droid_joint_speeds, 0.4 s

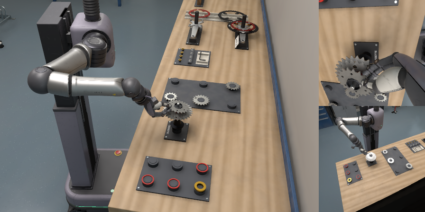R joints 78 123 97 131 -69 -48 153, 368 -332 137, 85 47 -25, -24 -8 -97, 2, tips 13 32 105, 21 46 105, 7 46 104, -8 36 47. Torso joints 775. Base. Camera 342 -1313 916, -1 79 -62, 100 1 0

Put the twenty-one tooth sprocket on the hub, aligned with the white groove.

[-0.41, -0.43, 0.69, -0.11, -0.31, -1.00, 0.63, 0.64, -0.003, -0.027, 0.000, -0.001, 0.027, 0.002, 0.000, 0.030, 0.002, 0.000, -0.003, 0.016, 0.003, 0.000, 0.000, 0.000]
